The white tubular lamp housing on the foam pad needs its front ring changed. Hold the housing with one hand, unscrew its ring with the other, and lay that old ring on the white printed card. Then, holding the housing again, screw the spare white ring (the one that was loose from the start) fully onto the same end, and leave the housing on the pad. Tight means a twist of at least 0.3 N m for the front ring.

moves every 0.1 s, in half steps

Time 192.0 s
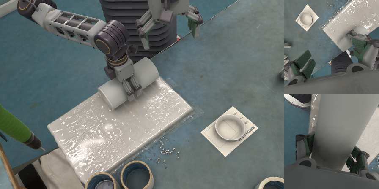C557 R465677373500600500558500419089e390633438 L505613366500600499402500480112e584575426

hold
hold
hold
R500498502
R500500502500500500510
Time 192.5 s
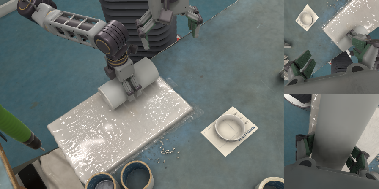C557 R465677373500600500558500419089e390633438 L505613366500600499402500480112e585575426

R500500502500502500505
hold
R498498502500500500500
R498498504500500500503
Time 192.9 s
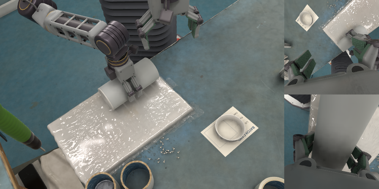C557 R465678372500600500558500418094e391633438 L505613366500600499402500480112e584575426

R498494504
R498488504500500500509
R498476502
R498462502500500500505
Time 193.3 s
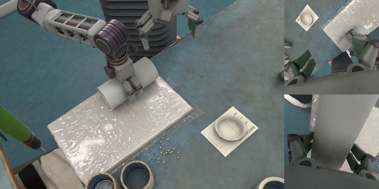C557 R465676373500600500558500418103e390632438 L505613366500600499402500480112e584575426

R498442502
R498426504e495446482
R498412504e487420479
R496404502500500500504e489410479
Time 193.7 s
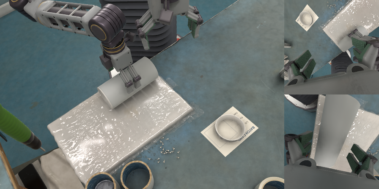C557 R465662373500600500558500418108e389622435 L505613366500600499402500480112e584575426

R498406504e493412483
R498418504e499426488
R498438502e505452492
R498460502e506470494
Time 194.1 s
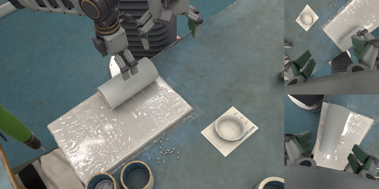C557 R465646373500600500558499419112e387607433 L505613366500600499402500480112e584575426

R498482504500500500500e502486498
hold
hold
hold
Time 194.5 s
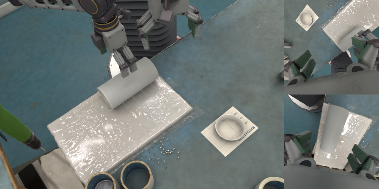C557 R465643373500600500558500419112e387605433 L505613366500600499402500480112e584575426

R498496502
hold
hold
hold
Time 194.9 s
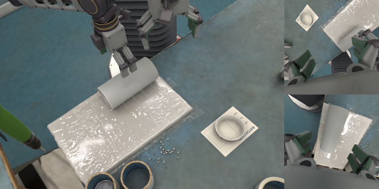C557 R465643373500600500558500419112e387605433 L505613366500600499402500480112e584575426

hold
hold
hold
hold
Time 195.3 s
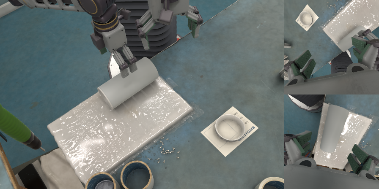C557 R465643373500600500558500419112e387605433 L505613366500600499402500480112e584575426

done
